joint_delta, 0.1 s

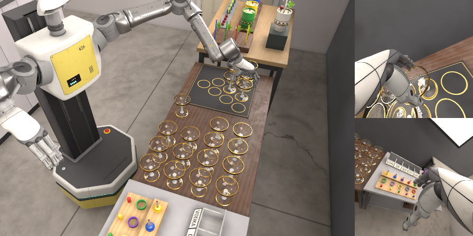R joints 74 108 -47 107 -79 76 -156, 495 -416 402, 0 0 -100, 100 0 0, 104, tips 9 -10 133, 25 112 135, 7 113 135, -11 113 131. L joints 88 78 -115 88 62 -39 81, 723 559 104, 0 0 -100, -87 -50 0, 83, tips 11 -2 134, 26 -101 135, 7 -101 135, -11 -47 60. Torso joints 588. Base. Camera 1093 -597 1043, -40 57 -72, 82 57 0

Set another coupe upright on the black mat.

L501500500501501499499510t499506500i500496500m500494500r500502505
